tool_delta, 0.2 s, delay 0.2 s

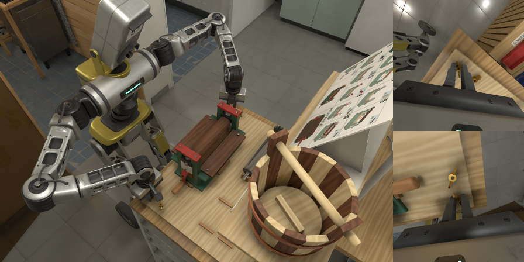R -190 1015 491, 0 100 0, -64 0 -77, 13. L 141 1016 929, 0 100 0, 98 0 -21, 13. Base. Camera 1932, -2 79 62, 100 2 0

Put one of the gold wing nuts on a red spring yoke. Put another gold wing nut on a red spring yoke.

R501499477500500503487 L498499471500500491487 B500500500
